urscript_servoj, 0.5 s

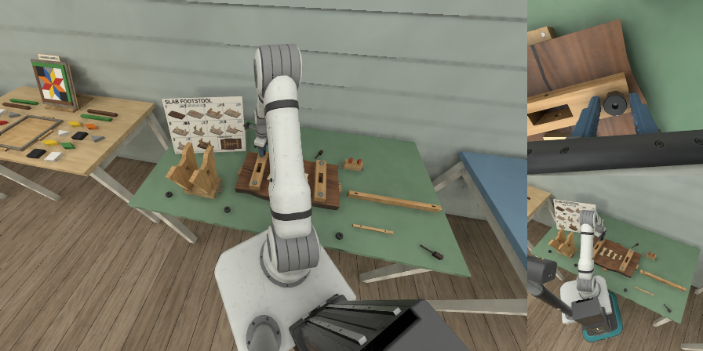R joints 19 42 103 0 34 -60, 569 -179 89, 1 0 -100, 66 -75 1, 37. Torso joints 535. Base. Camera -11 117 777, 52 -27 -81, -46 -89 0
servoj([0.3391, 0.7364, 1.8038, -0.0006, 0.5914, -1.0548])
rq_move(168)
set_torso([0.535])
set_base([0.000, 0.000, 0.0000])

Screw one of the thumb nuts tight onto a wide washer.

servoj([0.3395, 0.7368, 1.8026, 0.0025, 0.5932, -1.1511])
rq_move(254)
